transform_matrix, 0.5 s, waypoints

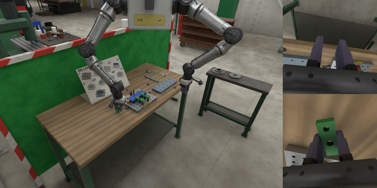R 369 -203 938, 0 0 -100, -14 -99 0, 27. L 249 280 1040, 0 0 -100, 79 -62 0, 28. Base. Camera 1331 36 1739, -82 -6 -57, -7 100 -1
right matrix: 0.990 -0.140 0.004 0.369 -0.140 -0.990 0.000 -0.203 0.004 0.000 -1.000 0.938; gripper: 0.027
left matrix: 0.615 0.788 -0.003 0.249 0.788 -0.615 0.001 0.280 -0.001 -0.003 -1.000 1.040; gripper: 0.028
base: 0.000 0.000 0.000

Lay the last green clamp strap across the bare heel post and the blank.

right matrix: 0.990 -0.139 0.000 0.346 -0.139 -0.990 0.001 -0.274 0.000 -0.001 -1.000 1.016; gripper: 0.000
left matrix: 0.615 0.788 -0.003 0.249 0.788 -0.615 0.001 0.279 -0.001 -0.003 -1.000 1.040
